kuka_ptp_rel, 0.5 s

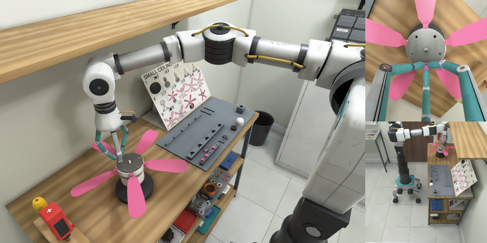R joints 95 -6 -105 49 -77 81 138, 590 174 974, 1 0 -100, -9 100 0, 7, tips 0 -10 198, 8 5 199, -9 5 199. Torso joints 407. Base. Camera 95 470 1544, 47 -63 -61, -80 -60 0

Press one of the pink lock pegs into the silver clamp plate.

PTP_REL {A1 -1.27, A2 -2.47, A3 -0.39, A4 -5.25, A5 0.84, A6 2.13, A7 -2.73}
GRIP(9.7)
